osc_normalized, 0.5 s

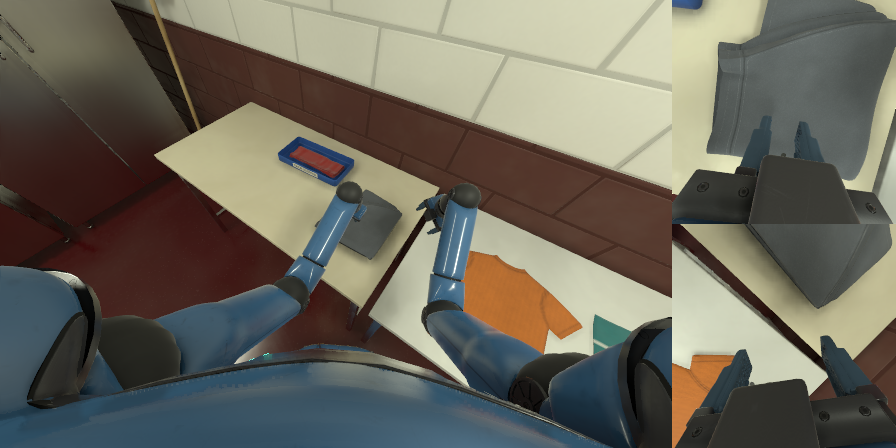R 594 -286 985, 33 8 -94, 85 41 34, 84. L 616 -20 954, 36 -8 -93, -50 -86 -12, 30. Base. Camera 101 5 1647, 56 4 -83, 8 -100 0

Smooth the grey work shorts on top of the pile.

[-0.247, -0.110, 0.107, -0.039, -0.017, -0.371, -0.91, 0.325, 0.250, 0.042, -0.191, -0.116, -0.032, 0.51, 0.000, 0.000, 0.000]
